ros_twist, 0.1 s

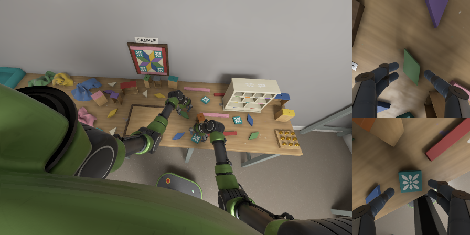R 458 2 59, 0 0 -100, -19 -98 0, 68, tips 0 -44 146, 12 42 147, -12 42 147. L 622 153 46, 0 0 -100, 67 -75 0, 52, tips 0 35 146, 12 -34 147, -12 -34 147. Base. Head 20 61. Camera 95 23 938, 45 17 -88, 35 -94 0

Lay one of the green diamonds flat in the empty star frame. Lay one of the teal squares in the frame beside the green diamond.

right_twist: {linear: {x: -0.009, y: 0.004, z: -0.013}, angular: {x: 0.00, y: 0.00, z: 0.00}}
right_gripper: {position: 0.069}
right_thumb: {thumb_x: 0.000, thumb_y: 0.000, thumb_z: 0.000}
right_index: {index_x: 0.000, index_y: 0.000, index_z: 0.000}
right_middle: {middle_x: 0.000, middle_y: 0.000, middle_z: 0.000}
left_twist: {linear: {x: 0.001, y: 0.001, z: -0.011}, angular: {x: 0.00, y: 0.00, z: 0.00}}
left_gripper: {position: 0.052}
left_thumb: {thumb_x: 0.000, thumb_y: 0.000, thumb_z: 0.000}
left_index: {index_x: 0.000, index_y: 0.000, index_z: 0.000}
left_middle: {middle_x: 0.000, middle_y: 0.000, middle_z: 0.000}
cmd_vel: {linear: {x: 0.000, y: 0.000}, angular: {z: 0.00}}
head: {pan: 0.00, tilt: 0.00}
